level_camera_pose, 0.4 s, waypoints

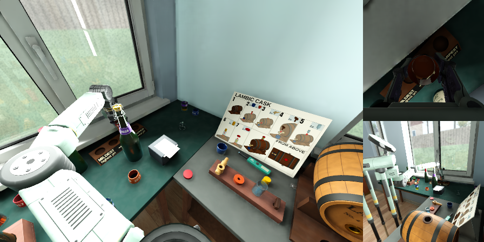R -367 477 579, -4 96 27, 99 0 15, 52. Base. Head -6 38. Camera 582, 0 61 79, 100 0 0
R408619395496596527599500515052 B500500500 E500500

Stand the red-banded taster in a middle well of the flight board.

R408629395496596527599500515047
